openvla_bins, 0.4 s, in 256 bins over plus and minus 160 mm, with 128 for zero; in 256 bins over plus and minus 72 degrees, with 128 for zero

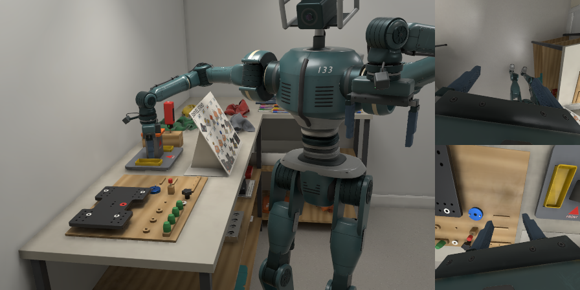R -259 27 1657, 4 94 33, -13 -32 94, 62. L 337 -19 887, 4 95 32, -81 -15 56, 110. Base. Camera 673, -4 -95 -32

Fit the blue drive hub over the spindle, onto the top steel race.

137 181 77 128 117 124 144 128 128 128 128 128 128 255 128 128 128
